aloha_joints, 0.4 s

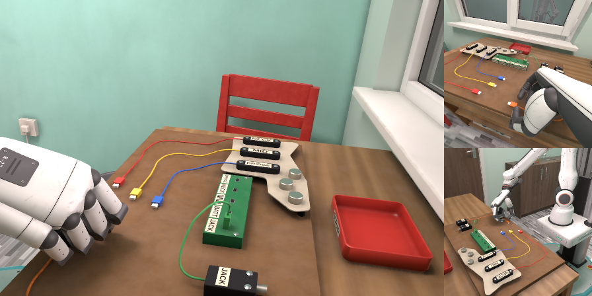R joints 47 -3 136 -105 -64 120, 425 -115 785, -2 46 -89, 100 1 -1, 11, tips 24 44 155, 25 90 157, 9 62 105, -14 57 94, -30 55 85. Torso joints 317. Base. Camera 673 -515 1106, -12 91 -40, 99 15 6
[0.821, -0.053, 2.379, -1.834, -1.108, 2.101, 0.08, 0.024, 0.044, 0.155, 0.025, 0.090, 0.157, 0.009, 0.062, 0.105, -0.014, 0.057, 0.094, -0.030, 0.055, 0.085, 0.317, 0.000, 0.000, 0.000]

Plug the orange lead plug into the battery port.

[0.811, -0.042, 2.389, -1.817, -1.105, 2.075, 0.08, 0.024, 0.043, 0.155, 0.024, 0.089, 0.156, 0.009, 0.062, 0.105, -0.014, 0.058, 0.093, -0.030, 0.056, 0.084, 0.317, 0.000, 0.000, 0.000]
